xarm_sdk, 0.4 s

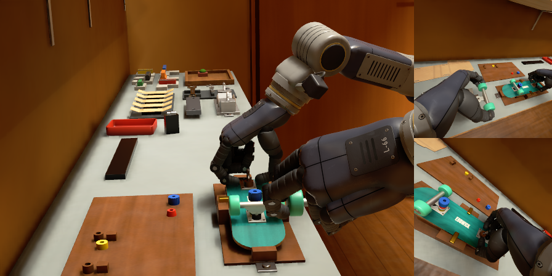R 498 -164 21, 0 0 -100, 99 13 0, 12, tips 17 28 106, 17 66 108, 6 43 74, -10 40 66, -22 39 60. L 407 149 121, 10 -70 -71, -99 -14 0, 68, tips 15 -7 124, 24 -89 125, 6 -90 125, -10 -43 56, -22 -42 51. Base. Camera 459 704 331, 11 -96 -26, -99 -11 -3
right.set_servo_cartesian([498.5, -164.1, 21.4, -179.9, -0.1, 97.4])
right.set_gripper_position(105)
right.move_thumb(17.0, 27.8, 105.8)
right.move_index(17.4, 66.0, 107.6)
right.move_middle(6.2, 43.2, 74.3)
right.move_ring(-9.9, 40.4, 66.2)
right.move_little(-21.7, 39.3, 59.8)
left.set_servo_cartesian([407.0, 148.9, 120.9, 179.8, -45.1, -81.8])
left.set_gripper_position(604)
left.move_thumb(15.4, -6.6, 124.3)
left.move_index(24.1, -89.5, 125.2)
left.move_middle(6.0, -90.0, 125.3)
left.move_ring(-10.4, -42.6, 56.0)
left.move_little(-21.9, -41.9, 50.9)
base.move(0.0, 0.0, 0.0)

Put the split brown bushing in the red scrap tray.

right.set_servo_cartesian([498.6, -164.6, 19.9, -179.9, -0.1, 97.4])
right.set_gripper_position(51)
right.move_thumb(18.0, 31.8, 105.8)
right.move_index(18.4, 61.1, 107.6)
right.move_middle(6.1, 43.3, 73.9)
right.move_ring(-9.9, 40.5, 65.4)
right.move_little(-21.5, 39.3, 59.9)
left.set_servo_cartesian([407.0, 148.8, 120.9, 179.8, -45.1, -81.8])
left.set_gripper_position(471)
left.move_thumb(15.7, -18.5, 123.7)
left.move_index(23.8, -83.0, 125.4)
left.move_middle(6.4, -84.3, 125.1)
left.move_ring(-10.6, -42.3, 56.0)
left.move_little(-21.5, -41.9, 50.9)
